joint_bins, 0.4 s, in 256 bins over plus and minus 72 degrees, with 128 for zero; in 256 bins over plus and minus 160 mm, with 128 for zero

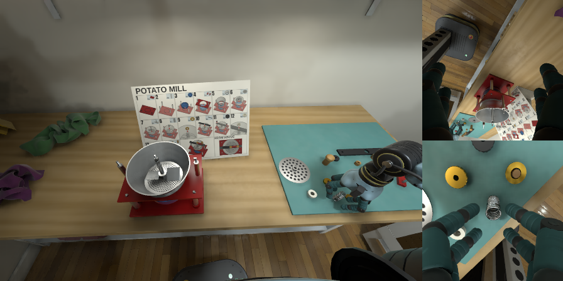R joints 92 117 -110 128 -102 76 -18, 264 -456 892, 0 0 -100, -86 -51 0, 30, tips 19 -23 131, 19 23 131, -19 22 131, -19 -22 131. L joints 92 116 -58 113 -62 115 28, 247 472 1162, 9 -22 -97, 93 36 0, 112, tips 19 66 131, 19 -66 131, -19 -66 131, -19 66 131. Torso joints 715. Base. Camera 127 -13 1412, 65 -11 -76, -16 -99 0

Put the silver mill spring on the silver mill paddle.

128 127 128 128 128 128 129 70 128 128 128 128 128 128 128 128 128 128 128 128 128 128 128 128 128 128 128 255 128 128 128 128 128 128 128 128 128 128 128 128 128 128 128 128
